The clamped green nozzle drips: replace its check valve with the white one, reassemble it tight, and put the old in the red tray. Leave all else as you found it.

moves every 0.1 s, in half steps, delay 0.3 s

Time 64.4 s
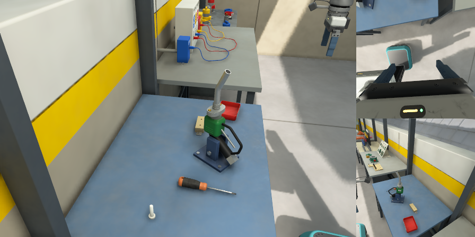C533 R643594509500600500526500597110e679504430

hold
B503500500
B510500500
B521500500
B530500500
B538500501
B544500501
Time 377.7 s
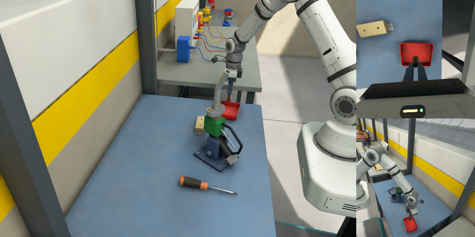C533 R563661545500600500525500597010e595534491

R500498500500500500497
R500498500500500500497
R500500500
R500500500500500500497
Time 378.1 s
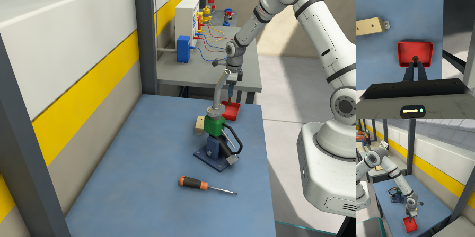C533 R564663545501600500525500597010e594535491

R500500500500500500497
R500500500500500500497
R500498500500500500497
R500502500500500500497
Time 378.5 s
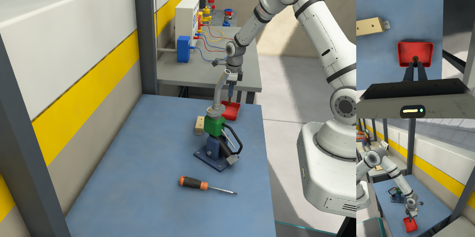C533 R564663545501600500525500597010e594535491

R500522500500500500497
R500544500500500500497
R500552500500500500497
R500548500500500502497
R500534500500500502497
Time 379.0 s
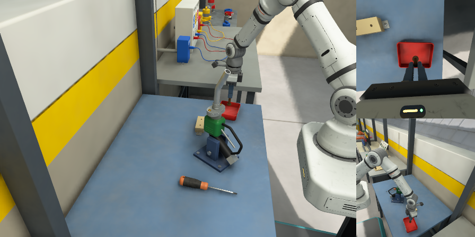C533 R564667545501600500525500597010e593538493

R500522500500500500526
hold
hold
R500502500
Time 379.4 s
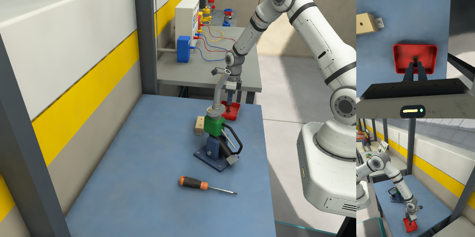C533 R564675546500600500525500597010e591542496

hold
hold
hold
hold
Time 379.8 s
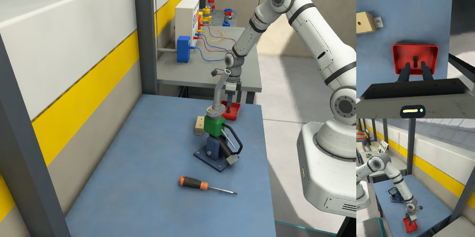C533 R564676545500600500525500597036e591543497

R500480500
R500458500500500500509
R500432498
R502420499500500500520
R500410500
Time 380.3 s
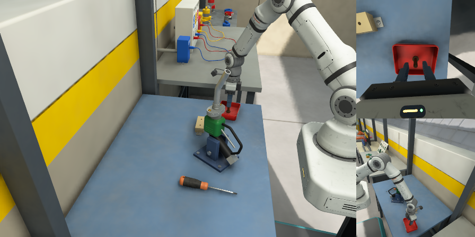C533 R563673546500600500525500597036e592540495

R500408500500500500520
R500412500
R502424500500500500506
R502442500
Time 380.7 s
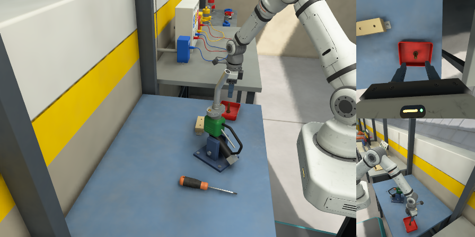C533 R564656545500600500525500597060e596530487

R500462500
R500482500
R500494500
hold
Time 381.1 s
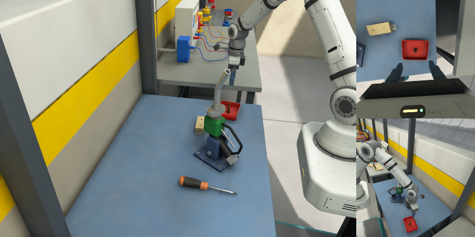C533 R564642545500600500525500597070e599525482

hold
hold
hold
hold
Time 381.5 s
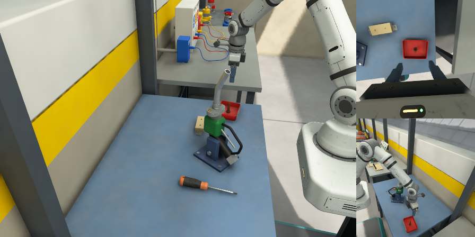C533 R564640545500600500525500597070e600524482

hold
hold
hold
hold
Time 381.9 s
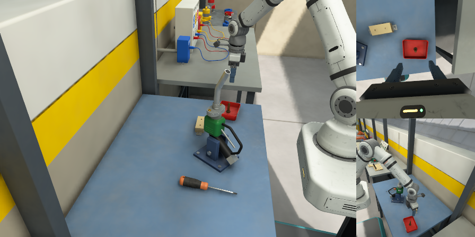C533 R564640545500600500525500597070e600524482

hold
hold
hold
hold
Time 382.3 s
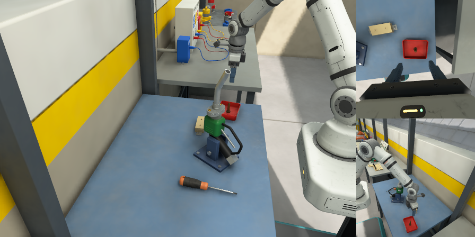C533 R564640545500600500525500597070e600524482

done
